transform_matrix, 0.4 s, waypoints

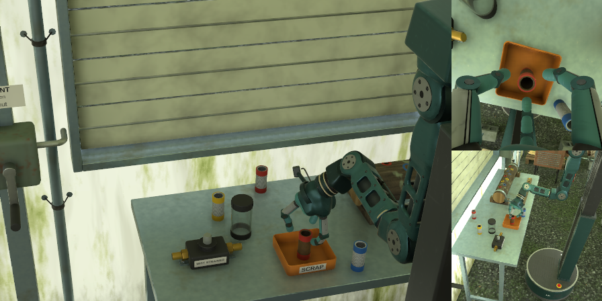R 430 98 93, 23 6 -97, -23 -97 -11, 60, tips 0 -39 152, 33 19 152, -33 19 152. Base. Camera -963 666 1254, 82 -21 -53, -23 -97 2
matrix: 0.945 -0.232 0.231 0.430 -0.251 -0.966 0.057 0.098 0.210 -0.112 -0.971 0.093; gripper: 0.060; thumb: 0.000 -0.039 0.152; index: 0.033 0.019 0.152; middle: -0.033 0.019 0.152
base: 0.000 0.000 0.000

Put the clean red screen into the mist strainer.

matrix: 0.918 -0.243 0.313 0.496 -0.278 -0.958 0.073 0.105 0.282 -0.154 -0.947 0.156; gripper: 0.071; thumb: 0.000 -0.044 0.152; index: 0.038 0.022 0.152; middle: -0.038 0.022 0.153
